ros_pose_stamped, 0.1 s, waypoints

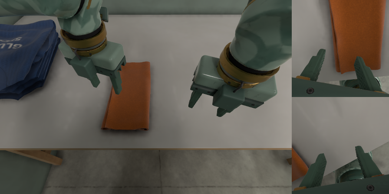R 397 -141 899, 9 0 -100, -35 -94 -3, 55. L 458 100 903, 6 0 -100, -35 -94 -2, 55. Base. Head 0 54. Camera 236 0 1162, 58 0 -81, 0 -100 0
right_pose: {position: {x: 0.3968, y: -0.1411, z: 0.8991}, orientation: {x: -0.983, y: 0.176, z: -0.047, w: 0.007}}
right_gripper: {position: 0.0550}
left_pose: {position: {x: 0.4585, y: 0.1000, z: 0.9029}, orientation: {x: -0.984, y: 0.177, z: -0.028, w: 0.004}}
left_gripper: {position: 0.0546}
base: {forward: 0.0000, left: 0.0000, turn_left: 0.000}
head: {pan: -0.001, tilt: 0.948}

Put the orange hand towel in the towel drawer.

right_pose: {position: {x: 0.3813, y: -0.1019, z: 0.8948}, orientation: {x: -0.950, y: 0.310, z: -0.039, w: 0.023}}
right_gripper: {position: 0.0520}
left_pose: {position: {x: 0.5170, y: 0.0990, z: 0.8972}, orientation: {x: -0.950, y: 0.311, z: -0.008, w: -0.013}}
base: {forward: 0.0000, left: -0.0005, turn_left: 0.000}
head: {pan: -0.001, tilt: 0.950}
